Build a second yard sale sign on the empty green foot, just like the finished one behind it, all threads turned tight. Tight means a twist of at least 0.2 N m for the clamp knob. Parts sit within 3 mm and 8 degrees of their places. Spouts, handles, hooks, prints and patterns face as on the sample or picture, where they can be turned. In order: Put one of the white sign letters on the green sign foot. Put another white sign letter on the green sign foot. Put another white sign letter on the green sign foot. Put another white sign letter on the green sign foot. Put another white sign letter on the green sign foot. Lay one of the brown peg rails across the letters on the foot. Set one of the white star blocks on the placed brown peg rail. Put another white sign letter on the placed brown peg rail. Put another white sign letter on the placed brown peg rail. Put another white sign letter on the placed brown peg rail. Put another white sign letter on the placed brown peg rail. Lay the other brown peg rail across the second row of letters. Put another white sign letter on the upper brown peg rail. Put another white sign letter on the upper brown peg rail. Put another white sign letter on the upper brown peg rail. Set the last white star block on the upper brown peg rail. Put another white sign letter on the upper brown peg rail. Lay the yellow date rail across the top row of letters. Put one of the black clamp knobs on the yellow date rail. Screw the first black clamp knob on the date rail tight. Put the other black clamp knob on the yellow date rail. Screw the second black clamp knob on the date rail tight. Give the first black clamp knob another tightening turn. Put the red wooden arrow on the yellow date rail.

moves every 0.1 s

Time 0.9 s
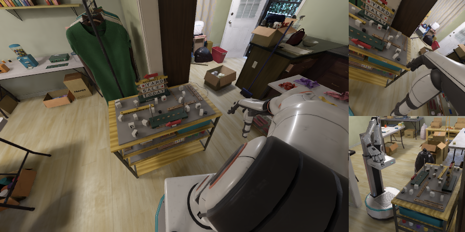C547 R587621354500600500491500600136t521484675i534648677m509649678r485556596l469554590e523529255 E495548

Ri500499500r501501498l501501493
R497501505t500506502i500494501m500494500l501501495
R493503513500499501500t500511502i500489501m500488500
R487506524500498501500t500511501i500492499m500488500
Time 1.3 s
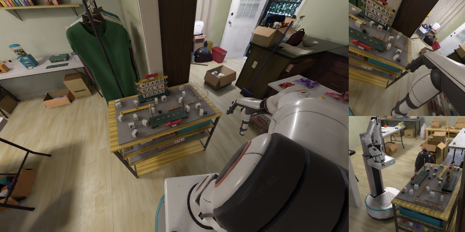C547 R585622358499600500490500599125t522492677i533637680m509641678r486557594l470555585e524529256 E495548

R482508534500497501500t500511500i500496498m500488500
R478510541500497502500t500509499i500495498m500488500
R476511544500496503500t500511500i500490500m500488500
R476511545501496503500t500512500i500488500m500488500
